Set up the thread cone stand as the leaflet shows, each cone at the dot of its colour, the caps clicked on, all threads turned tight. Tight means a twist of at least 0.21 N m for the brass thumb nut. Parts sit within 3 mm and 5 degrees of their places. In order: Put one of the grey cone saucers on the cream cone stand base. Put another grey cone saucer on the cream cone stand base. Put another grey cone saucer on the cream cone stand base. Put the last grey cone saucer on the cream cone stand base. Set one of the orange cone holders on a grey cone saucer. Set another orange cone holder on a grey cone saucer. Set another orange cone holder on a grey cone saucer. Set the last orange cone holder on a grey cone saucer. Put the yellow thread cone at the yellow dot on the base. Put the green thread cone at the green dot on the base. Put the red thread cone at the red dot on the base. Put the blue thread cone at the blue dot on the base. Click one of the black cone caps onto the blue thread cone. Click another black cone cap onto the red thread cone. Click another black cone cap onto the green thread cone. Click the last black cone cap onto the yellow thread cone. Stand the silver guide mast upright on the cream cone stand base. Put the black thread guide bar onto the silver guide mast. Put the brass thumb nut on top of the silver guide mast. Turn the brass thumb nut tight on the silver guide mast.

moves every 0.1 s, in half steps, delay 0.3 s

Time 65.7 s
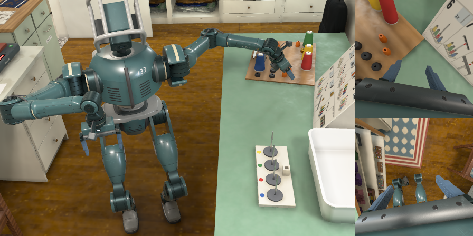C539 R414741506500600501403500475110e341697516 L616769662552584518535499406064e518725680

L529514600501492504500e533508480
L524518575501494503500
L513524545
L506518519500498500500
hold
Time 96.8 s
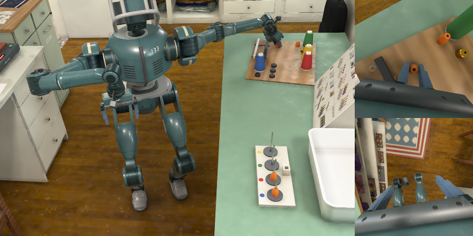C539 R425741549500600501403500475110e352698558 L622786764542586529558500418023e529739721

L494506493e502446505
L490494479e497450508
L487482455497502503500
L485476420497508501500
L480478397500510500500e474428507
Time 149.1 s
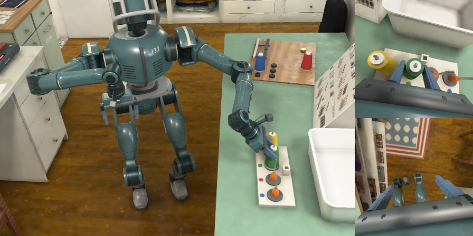C539 R425741549500600501403500475110e352697558 L575768523565576495492500400045e549725600

hold
hold
L500500500500500500510
L500500500500500500509
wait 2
L496494501
L485476501499500502500
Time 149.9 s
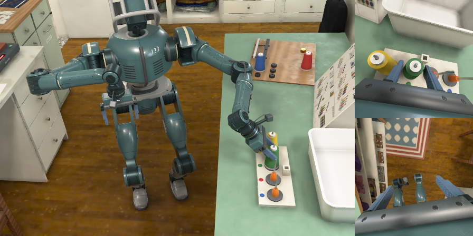C539 R425741549500600501403500475110e352697558 L575768523565576495492500400054e549725600

L481450506
L491420514
L508414531
L528444563501498503500
L541480592
L547500605501496504500
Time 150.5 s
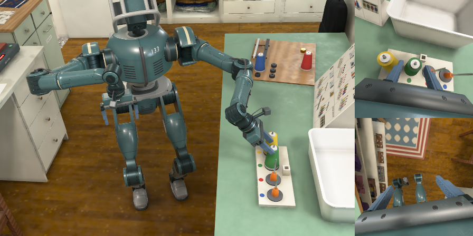C539 R425741548500600501403500475110e352697558 L572758524564576494492500400054e550721601

L547506605501496504500
L547506605501496504500
L547506605501496503500
L547506605501496503500
L545506604501496504500
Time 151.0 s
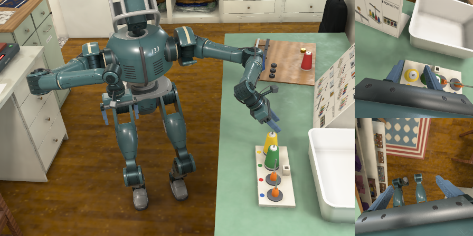C539 R425741549500600501403500475110e352697558 L582751546563578495494499400054e564719621

L545504604501496504500
L545506604
L546504602501496503500
L546504602501496504500
L547504605501496504500
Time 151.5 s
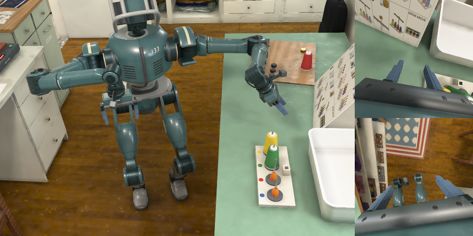C539 R425741549500600501403500475110e352697558 L594752574561580497497499400054e571720648

L546504602501496503500
L544504601501496503500
Re500500500 L545504604501496504500e468500588
L545504604
L546506602501498504500
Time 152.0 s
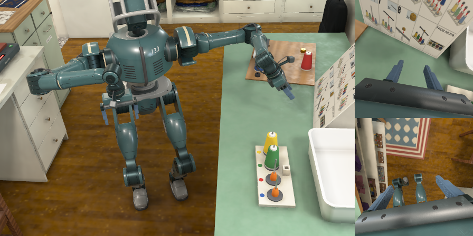C539 R425741549500600501403500475110e352697558 L606753601559581499500499400054e568718675

L546506602501496503500
L548504603499496502500
L546504602499496502500e461506554
L546504602501496504500
L546504600
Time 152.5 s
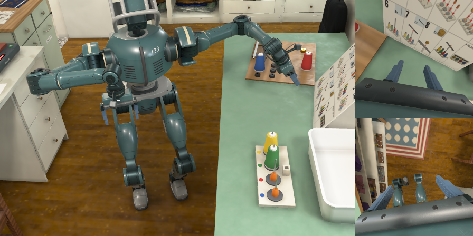C539 R425741548500600501403500475110e352697558 L618754628556583501502500400054e559717696

L545504604501498503500
L544504601499496502500e473506528
L546502602499496502500e480510520
L548504603501496503500e486510514
L547504605501496503500
